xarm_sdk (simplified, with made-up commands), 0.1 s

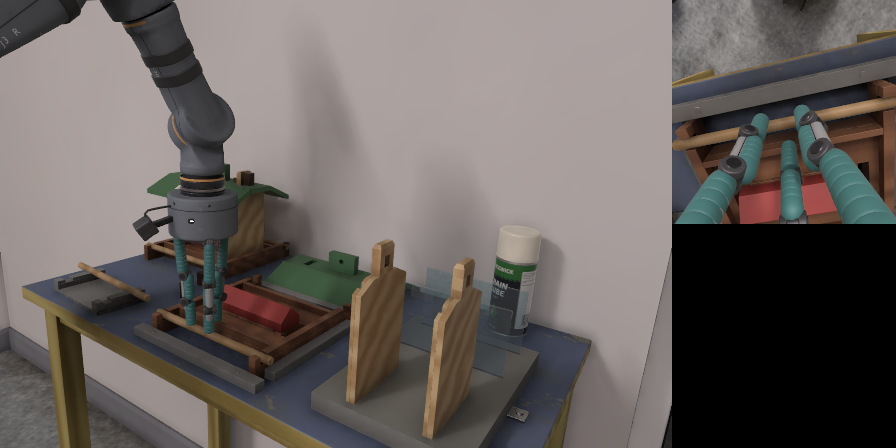R 506 18 34, 0 0 -100, -81 59 0, 31. Base. Camera 295 -697 385, 51 82 -26, 86 -51 5
arm.set_servo_cartesian([506.2, 17.9, 34.4, 179.9, 0.2, -125.9])
arm.set_gripper_position(207)
base.move(0.0, 0.0, 0.0)

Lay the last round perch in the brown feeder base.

arm.set_servo_cartesian([501.2, 33.9, 60.4, 179.9, 0.2, -126.4])
base.move(0.1, -0.2, 0.0)
